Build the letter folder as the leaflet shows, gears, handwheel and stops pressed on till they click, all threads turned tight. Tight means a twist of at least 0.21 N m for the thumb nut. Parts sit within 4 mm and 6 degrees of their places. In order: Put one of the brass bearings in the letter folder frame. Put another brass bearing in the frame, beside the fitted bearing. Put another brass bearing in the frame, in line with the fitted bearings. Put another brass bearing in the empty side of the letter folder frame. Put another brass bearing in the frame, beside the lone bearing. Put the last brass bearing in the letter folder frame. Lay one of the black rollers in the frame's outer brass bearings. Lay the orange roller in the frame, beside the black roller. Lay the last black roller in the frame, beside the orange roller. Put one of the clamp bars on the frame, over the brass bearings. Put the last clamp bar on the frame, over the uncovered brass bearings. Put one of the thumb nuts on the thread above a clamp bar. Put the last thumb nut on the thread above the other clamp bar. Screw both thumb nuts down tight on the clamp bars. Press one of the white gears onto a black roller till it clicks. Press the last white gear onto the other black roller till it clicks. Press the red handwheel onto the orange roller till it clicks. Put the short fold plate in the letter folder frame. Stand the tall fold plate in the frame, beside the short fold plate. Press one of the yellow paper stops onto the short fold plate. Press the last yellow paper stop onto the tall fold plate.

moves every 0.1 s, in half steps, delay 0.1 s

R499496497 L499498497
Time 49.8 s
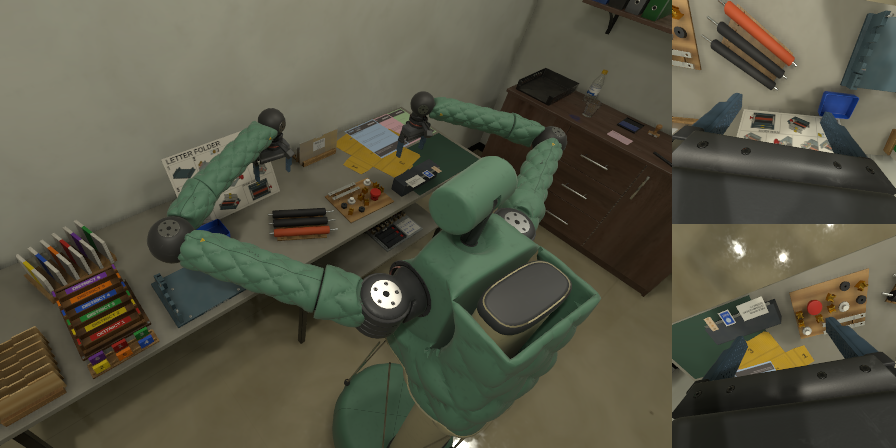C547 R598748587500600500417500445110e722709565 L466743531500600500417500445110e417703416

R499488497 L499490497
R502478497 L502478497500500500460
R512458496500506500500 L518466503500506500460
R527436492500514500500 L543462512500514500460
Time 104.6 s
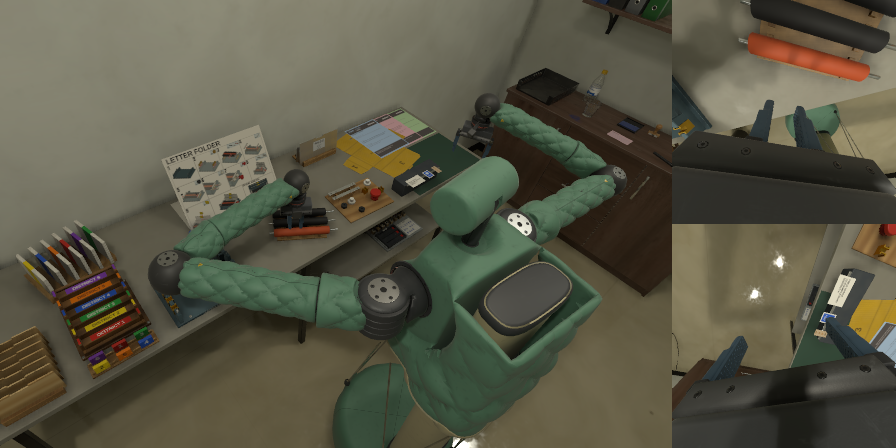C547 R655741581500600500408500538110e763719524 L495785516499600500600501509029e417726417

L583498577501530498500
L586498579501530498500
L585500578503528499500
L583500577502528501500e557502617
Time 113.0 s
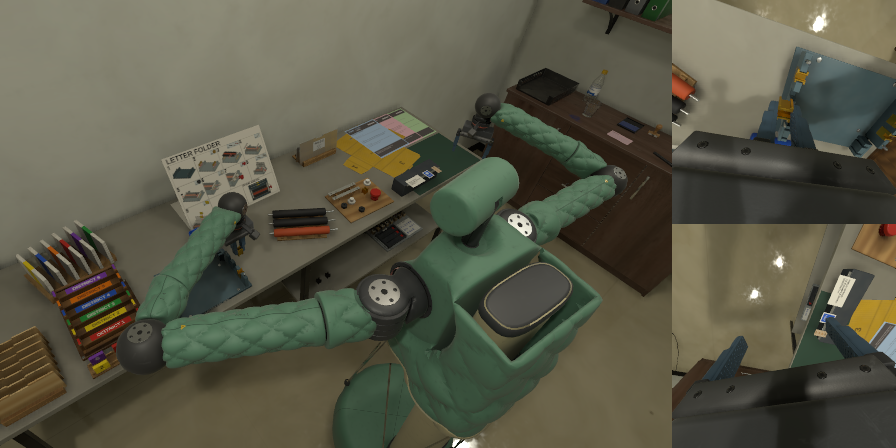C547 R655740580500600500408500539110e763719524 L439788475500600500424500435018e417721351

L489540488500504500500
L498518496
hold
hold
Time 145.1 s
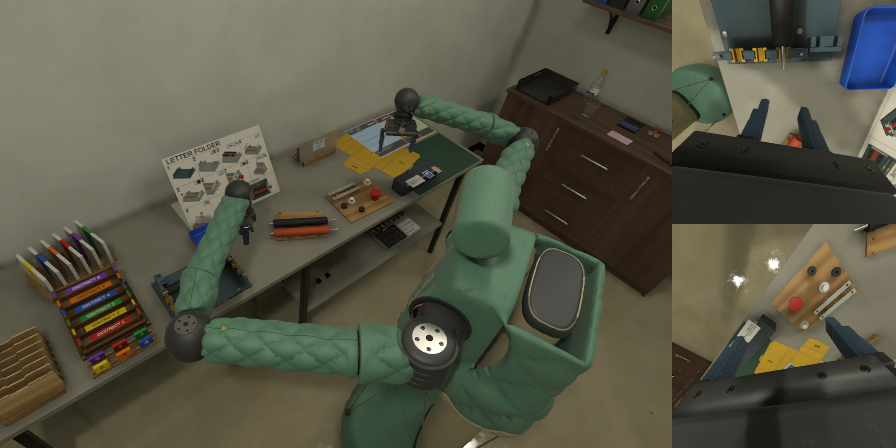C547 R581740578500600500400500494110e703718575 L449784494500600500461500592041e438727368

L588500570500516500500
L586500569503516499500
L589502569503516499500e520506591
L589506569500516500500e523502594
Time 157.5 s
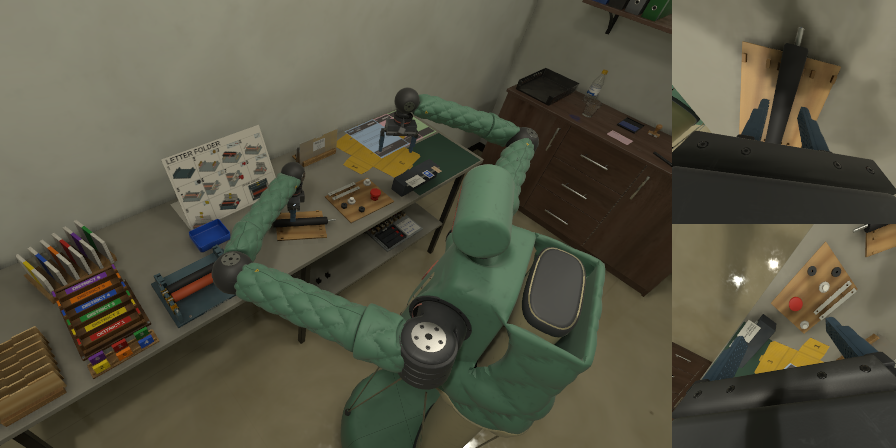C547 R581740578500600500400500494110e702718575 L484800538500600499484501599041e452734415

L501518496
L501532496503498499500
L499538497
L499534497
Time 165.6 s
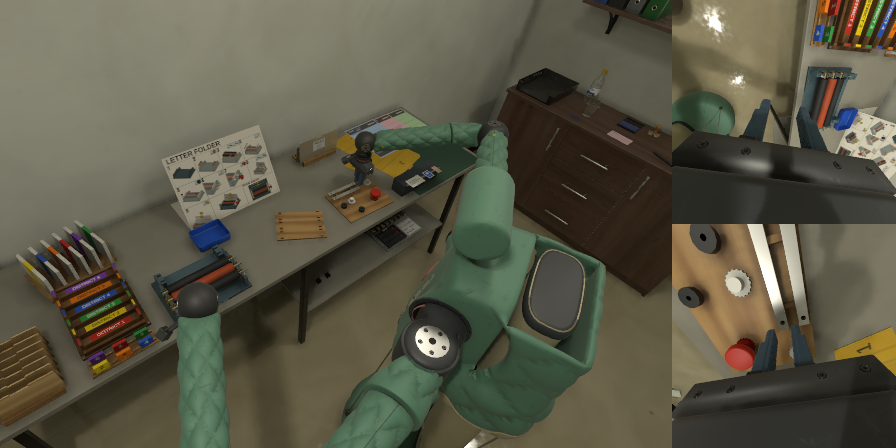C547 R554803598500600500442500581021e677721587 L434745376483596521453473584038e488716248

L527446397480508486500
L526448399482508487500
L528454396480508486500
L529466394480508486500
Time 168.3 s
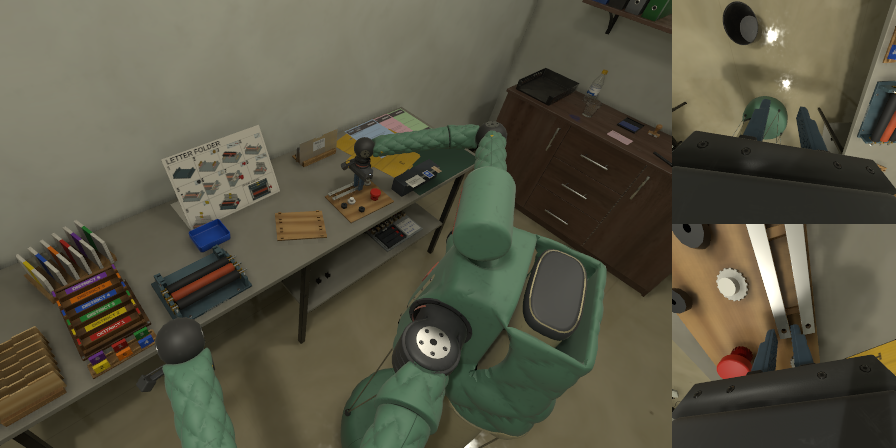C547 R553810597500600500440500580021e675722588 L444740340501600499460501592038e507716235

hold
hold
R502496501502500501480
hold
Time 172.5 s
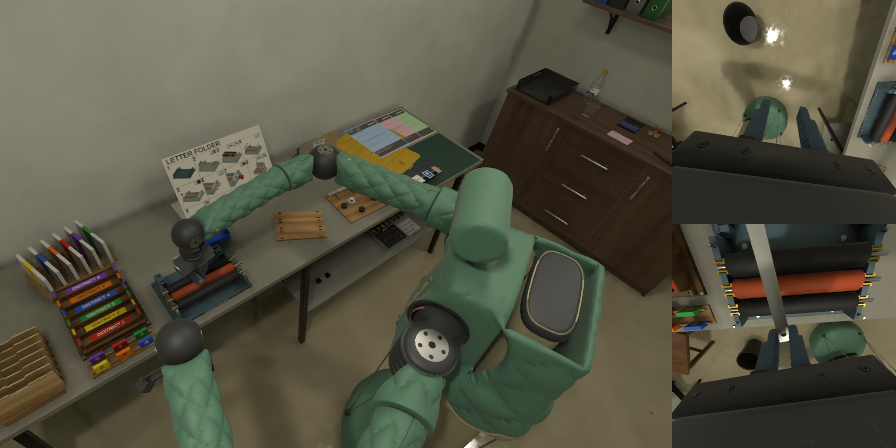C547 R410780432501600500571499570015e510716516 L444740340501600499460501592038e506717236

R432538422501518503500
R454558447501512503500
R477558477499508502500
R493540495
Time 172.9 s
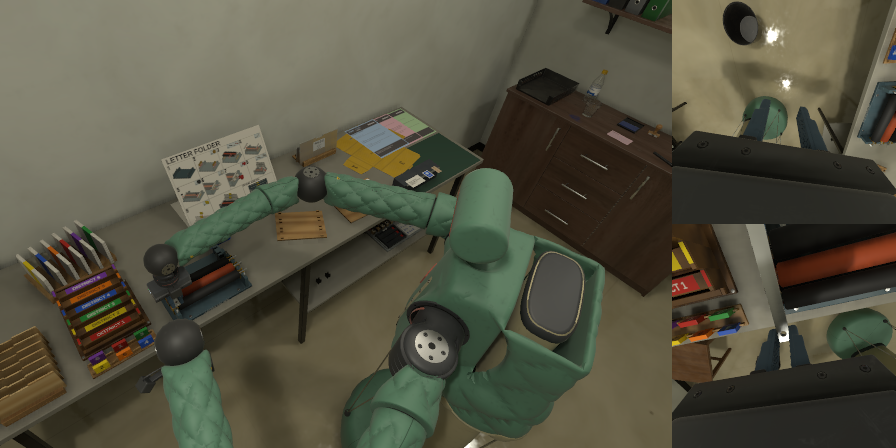C547 R401790422500600500577500564015e503722498 L444740340501600499460501592038e506717236

R501518503
hold
R503496502502500501500
hold
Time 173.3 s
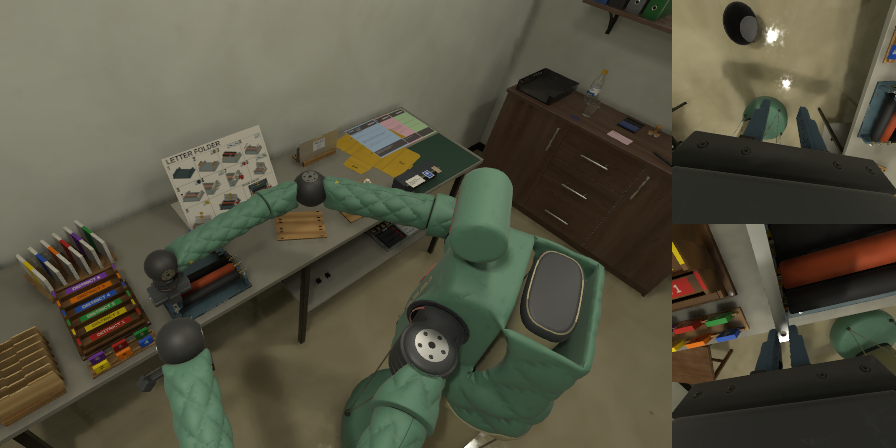C547 R401792422500600500577500564015e503724498 L444740340501600499460501592038e506717236

hold
R503498502503500502500
R503498502505500503500
R503496502507500505500
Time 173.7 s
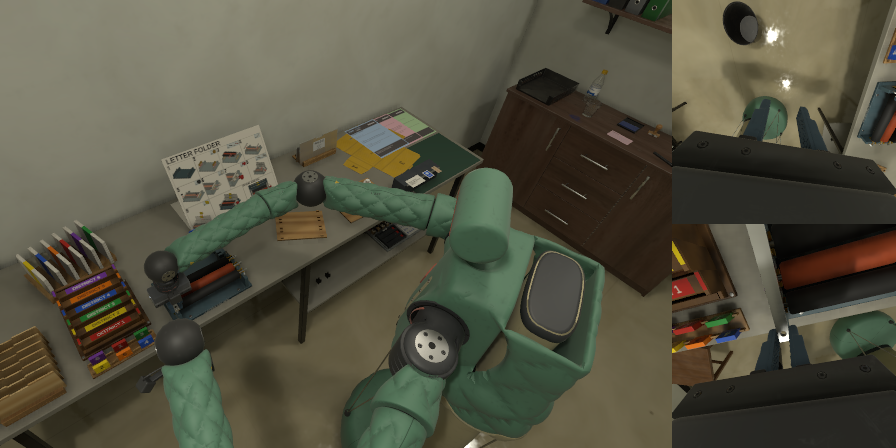C547 R401792422499600502577500564015e503723497 L444740340501600499460501592038e506717236

R503496502505500506500
R503496502504500505500
hold
hold
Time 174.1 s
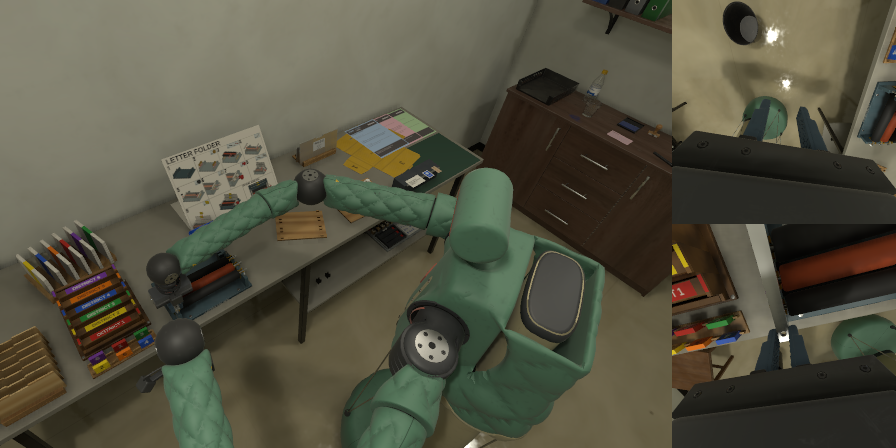C547 R401792422496600505577500564015e503722498 L444740340501600499460501592038e506717236

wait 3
R504496501
hold
R504496501
hold
hold
R502502501
R502510501
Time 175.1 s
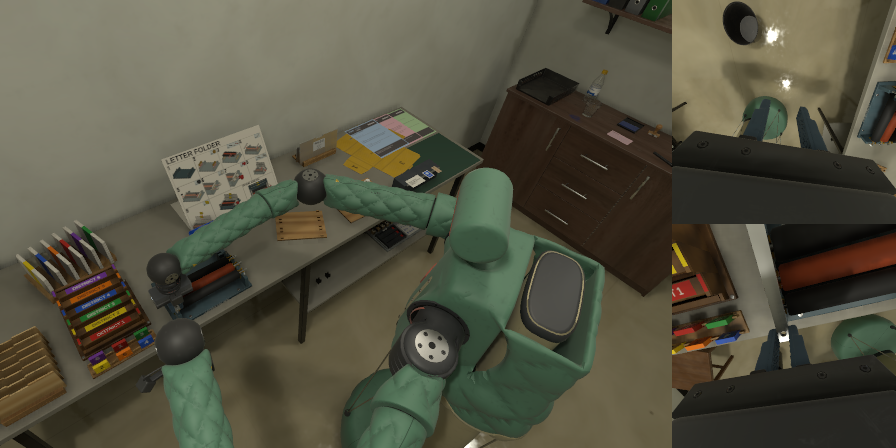C547 R401793422496600505577500564015e503722498 L444740340501600499460501592038e506717236

R503518499
R503522499
R504520501
R503516502
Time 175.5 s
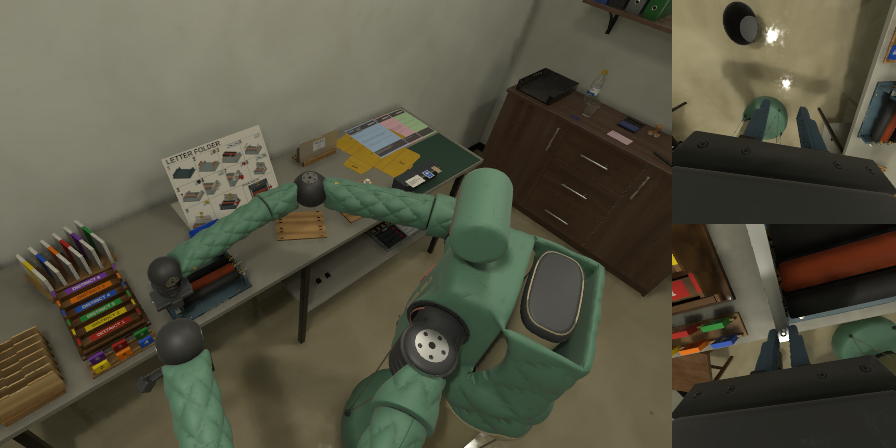C547 R401797422496600505577500564015e503725497 L444740340501600499460501592038e506717236

R503508502
hold
hold
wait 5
R503498502499498502510
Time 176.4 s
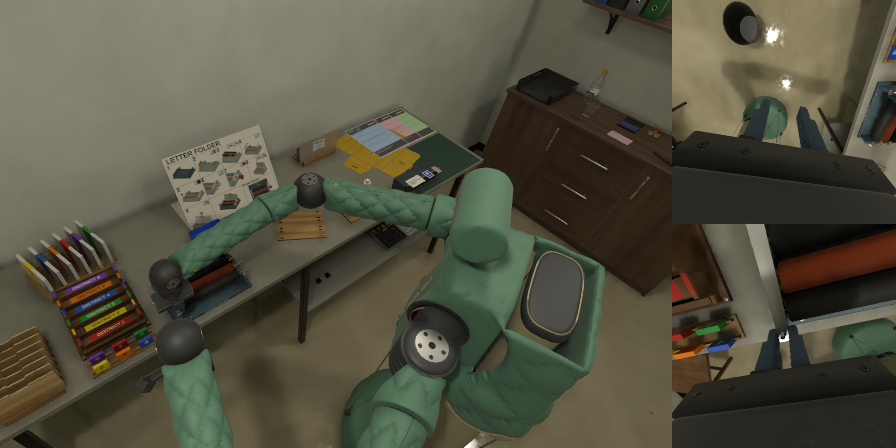C547 R401799422496600505577500564015e503726497 L444740340501600499460501592038e506717236

R503498502499498502507
R503498502502500501500
hold
R503488499500500500500
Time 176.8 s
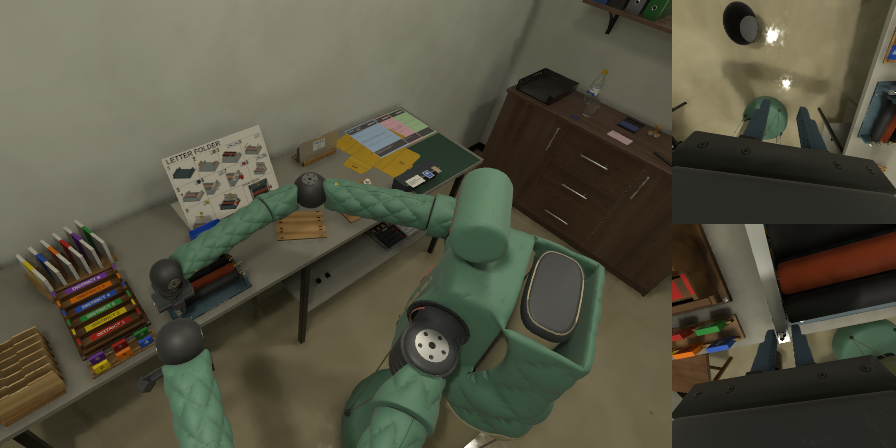C547 R401799422495600505577500564022e503726497 L444740340501600499460501592038e506717236

R502474501
R509452508500502500500
R520430521500506500500
R535424544499512502500
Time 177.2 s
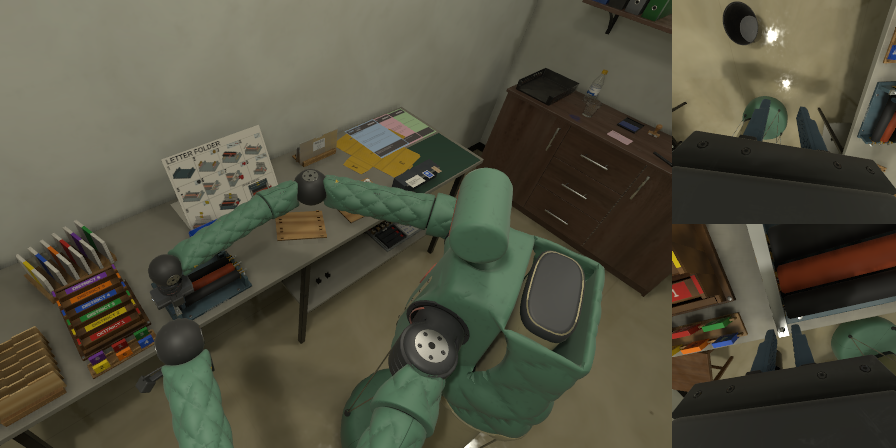C547 R402791424496600505578500563022e504721501 L444740340501600499460501592038e506717236

R551438567497520501500
R565462586497524501500
R572482593498526499500
R572494596498526499500
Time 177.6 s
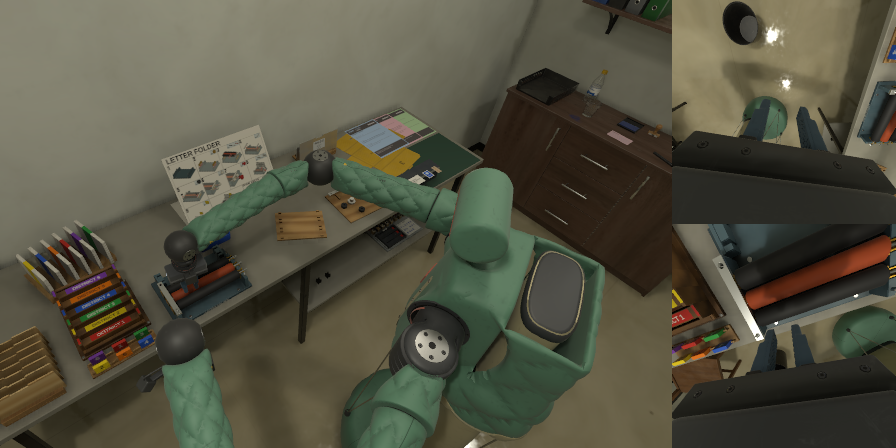C547 R414782440495600504587502550022e513715521 L444740340501600499460501592038e506717236

R573502594498528499500
R575504596498528499500
R575504596498528499500
R574502597498528499500
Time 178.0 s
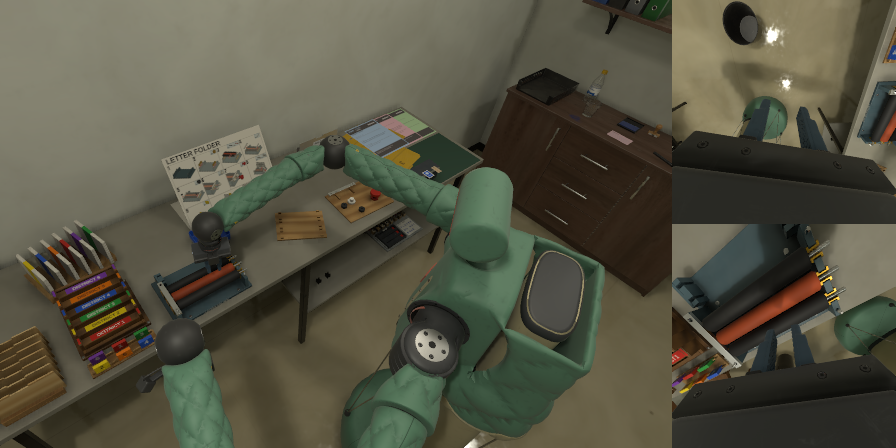C547 R431783462496600504595503530022e526715541 L444740340501600499460501592038e507717235

R572502596497526501500
R572502593497526501500e566504573
R572502593498526499500e570504570
R572502593498528499500e571502566 Le491502506
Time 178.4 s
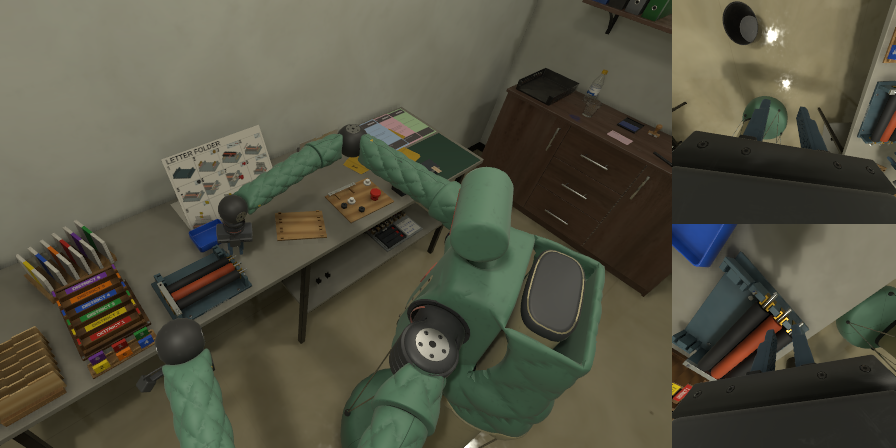C547 R443783479496600503599504514022e542715559 L444740340501600499460501592038e507716235

R573504594498528499500
R572504596498526499500
R572496596498526499500
R573500594498528499500
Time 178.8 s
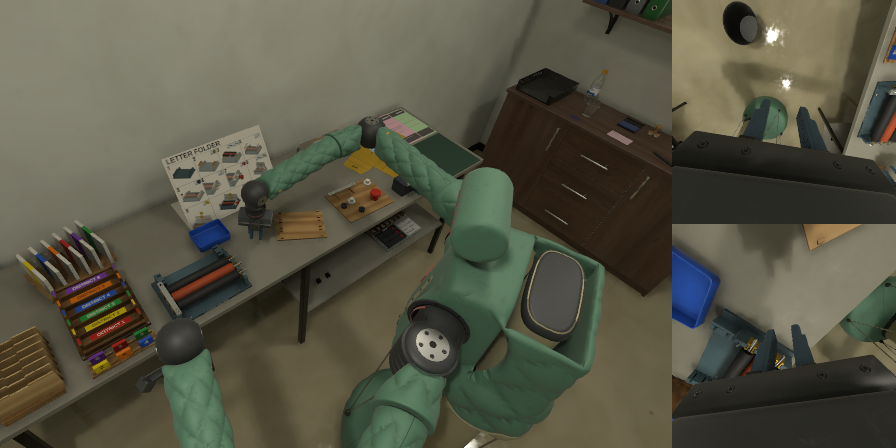C547 R458784498497600503600503494022e560715573 L444740340501600499460501592038e507717235

R573502594498528499500e585504549
R572502593498526499500e587500546
R572502593498526499500
R572500596498528499500
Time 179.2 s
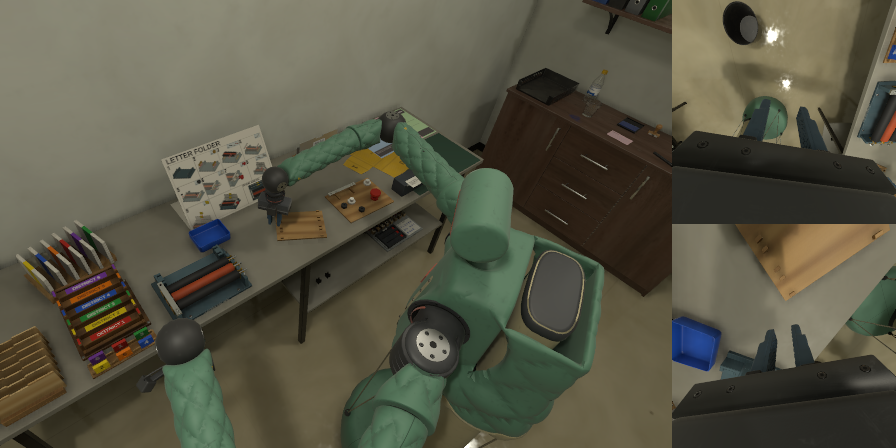C547 R473785518498600502597503475022e581716584 L444740340501600499460501592038e507718236

R572502593498526499500
R572502593498526499500e587506529
R573502594498526499500e589504525
R573500594500528500500e590502521 Le489498505
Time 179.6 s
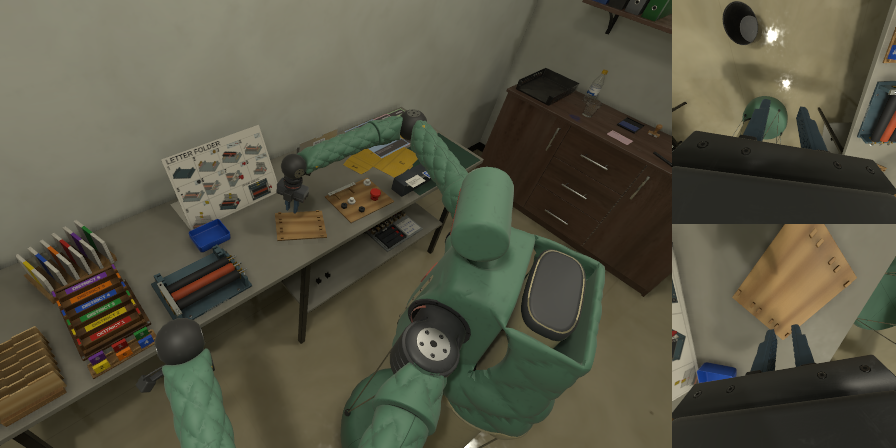C547 R487786537498600501590502457022e602716591 L444740340501600499460501592038e507716235

R571504595500528500500e588504517
R569500594498526499500
R572500596498526499500
R572504593498526499500
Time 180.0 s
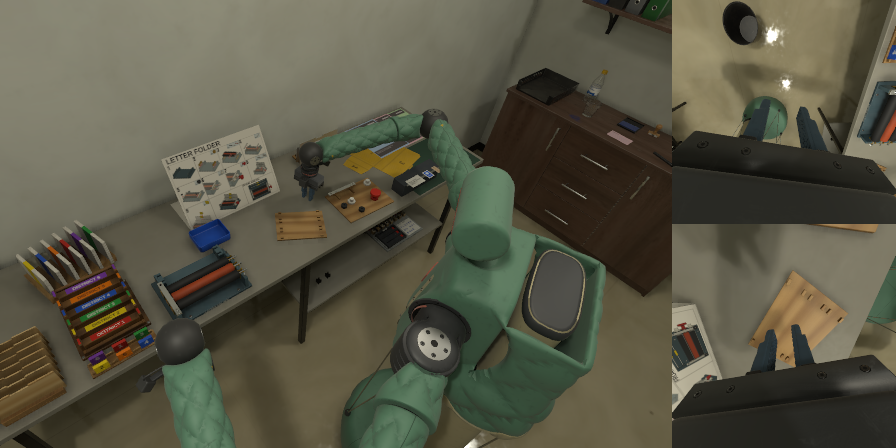C547 R503787559499600500579501438022e622717594 L444740340501600499460501592038e507717235

R575504596500528500500
R572510593500528500500e577504502
R570520592500526500500e569504499
R559538580498522499500e553508498
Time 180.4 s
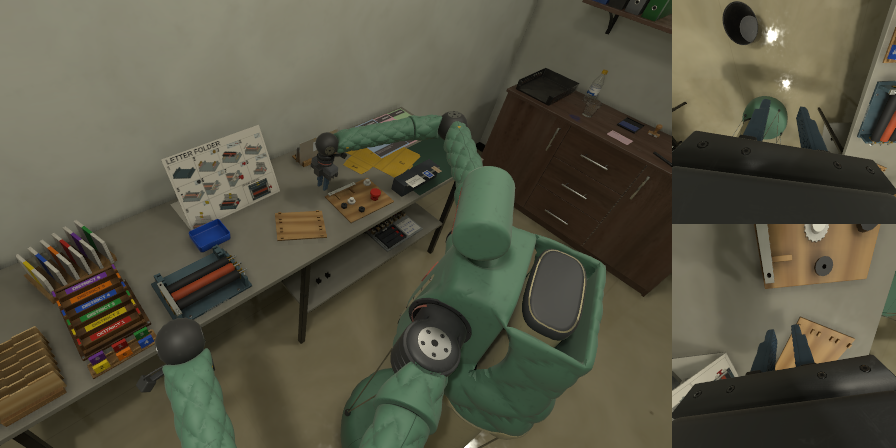C547 R516789576499600500567501426022e641718594 L444740340501600499460501592038e507717235

R547560562498518499500
R530564540501512498500
R516550519
R507530505
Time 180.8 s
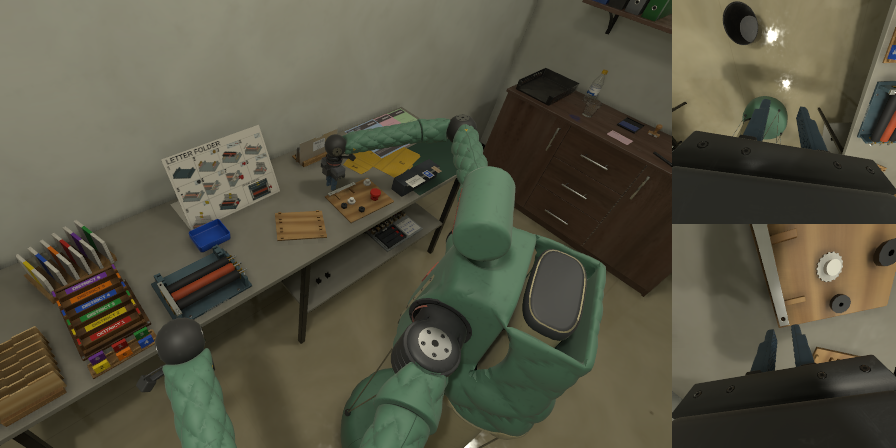C547 R523801585500600500560500420022e647721594 L444740340501600499460501592038e507717235

R503510499
hold
hold
hold
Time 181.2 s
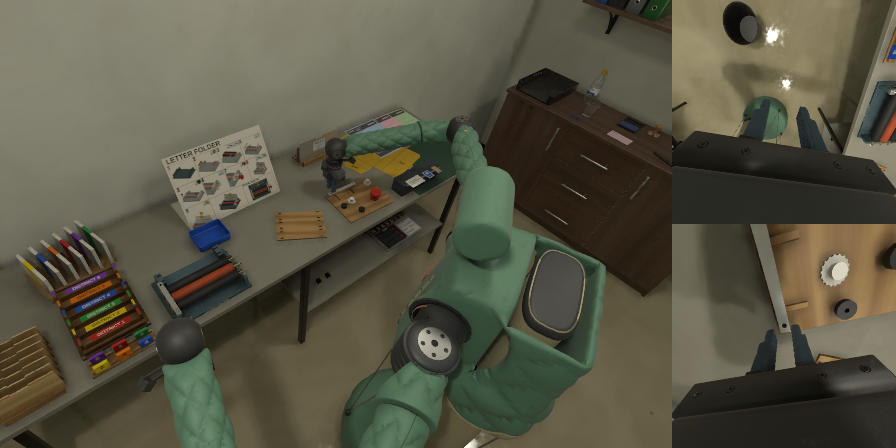C547 R523803585500600500560500420022e647722594 L444740340501600499460501592038e507717235

hold
hold
R500498500
R498498499
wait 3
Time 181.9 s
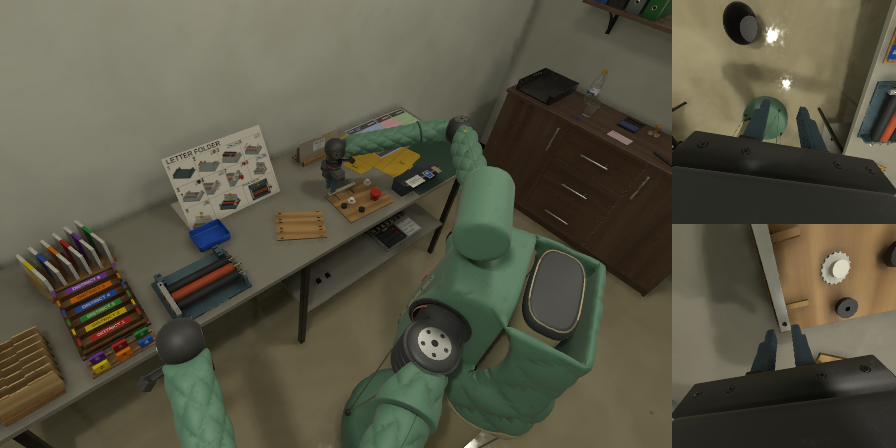C547 R522803585500600500560500420022e646722594 L444740340501600499460501592038e507717235

R504504501
R506512499
R504524498
R501530498
R502526501
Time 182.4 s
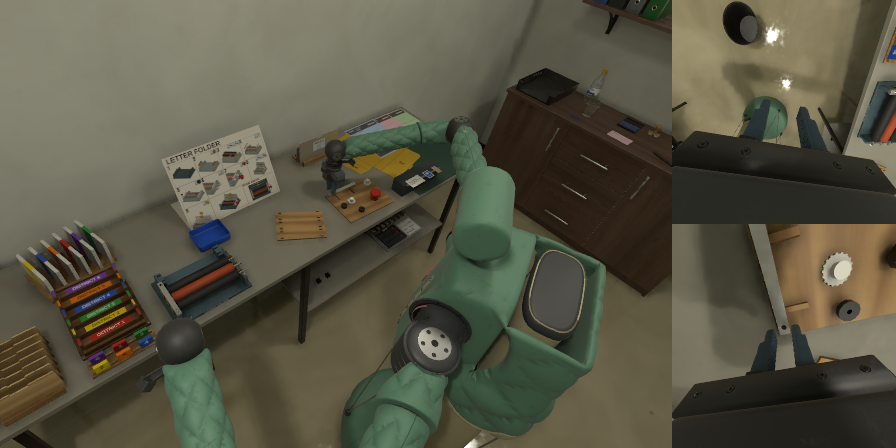C547 R523808585500600500560500420022e646723594 L444740340501600499460501592038e507717235

R503518499
hold
R503500499
hold
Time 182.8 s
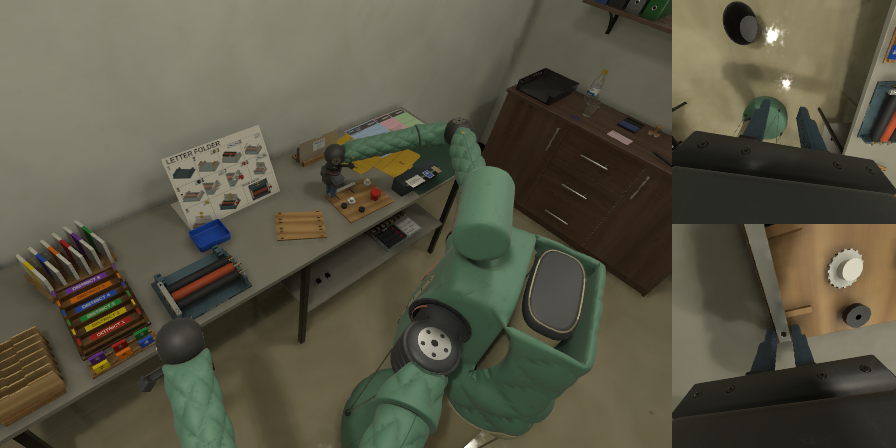C547 R523810585500600500560500420022e645724594 L444740340501600499460501592038e507717235

R502498501500500500478
hold
hold
hold
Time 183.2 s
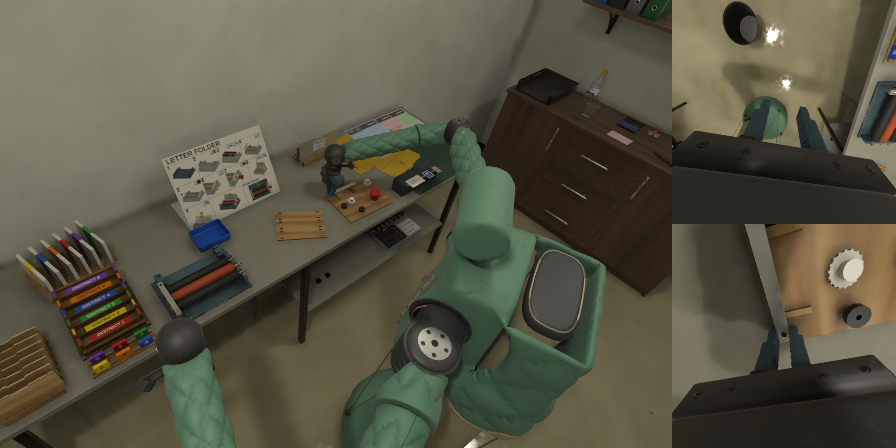C547 R523810585500600500560500420015e645724594 L444740340501600499460501592038e507717235

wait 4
R501486498
R501470496
R496444488499496502500
R488426475500490500500e483478503 Le488498506
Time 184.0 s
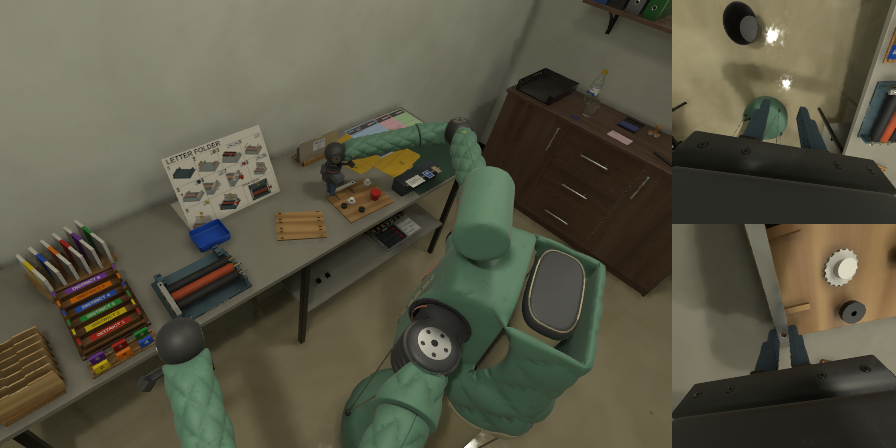C547 R522805584499600500561500421015e646723594 L444740340501600499460501592038e507717235

R472426452500482500500e463474504
R458436430500474500500
R448456413500468500500
R447470408500466500500
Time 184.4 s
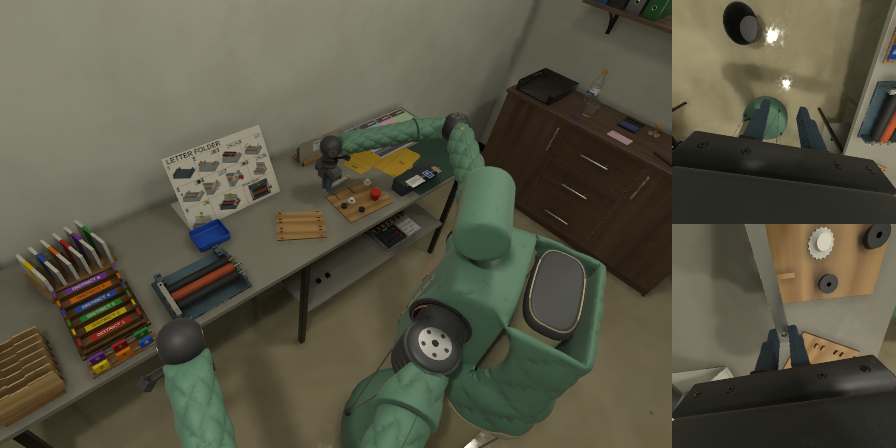C547 R513792568500600500575500434015e638719594 L444740340501600499460501592038e507717235

R447480408500466500500
R445482406500464500500e409496498
R447486408500464500500e404492492
R445486406500464500500e406490491
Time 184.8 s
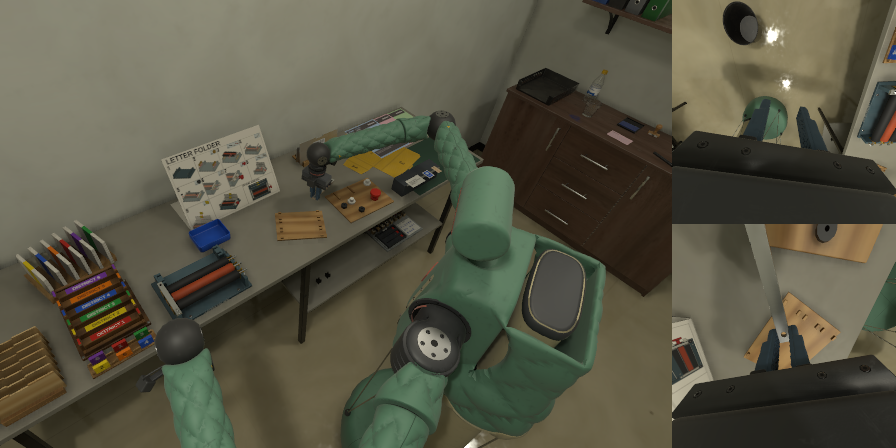C547 R501789549500600500590500456015e621718594 L444740340501600499460501592038e507717235

R447486405499464502500
R447484405499464502500
R447484405500464500500
R445486406500466500500e394496473
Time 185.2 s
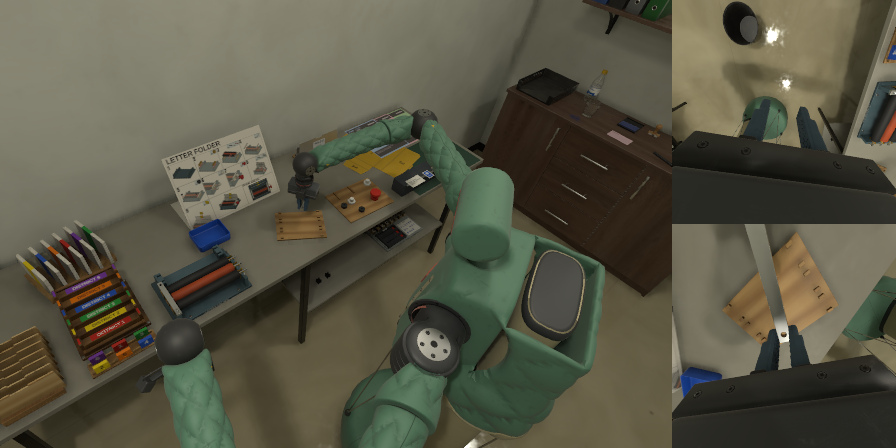C547 R491786532500600500597500477015e602717591 L444740340501600499460501592038e507717235

R447486408500466500500e397492470
R447484408499466502500e397498466
R444484405499464502500e396498460 Le492498504
R445486406499464502500
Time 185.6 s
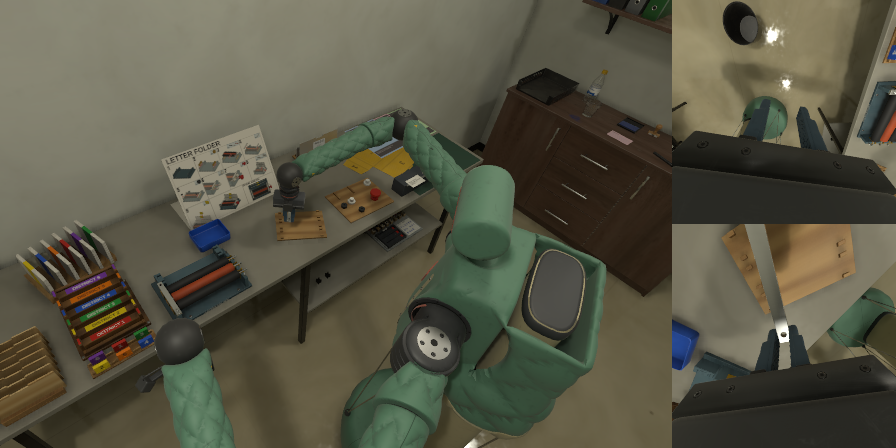C547 R479784512500600499600500502015e582715585 L444740340501600499460501592038e507716235

R445486406500464500500
R445480406500464500500
R447484408500464500500
R447486405501464503500e402496437
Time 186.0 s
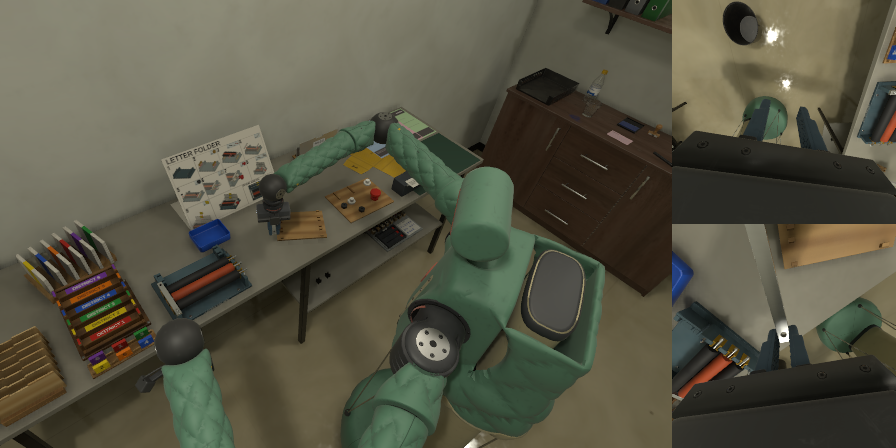C547 R467781493501600500596500528015e563715575 L444740340501600499460501592038e507717235

R447486408501466503500e408494436 Le489502505
R445488406499464502500e407500431
R445496406499464502500
R451520413500466500500
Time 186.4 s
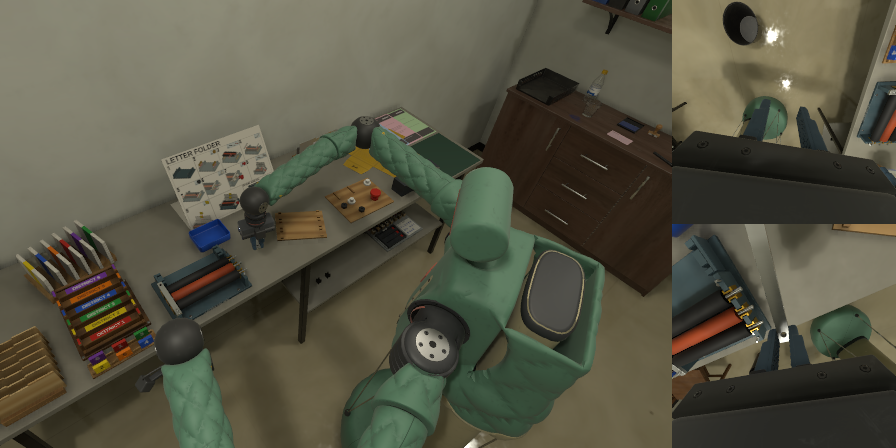C547 R454781471500600499584500554015e545713562 L444740340501600499460501592038e507717235

R460538428500474500500
R470554448499480502500
R485552473
R497534491501496503500
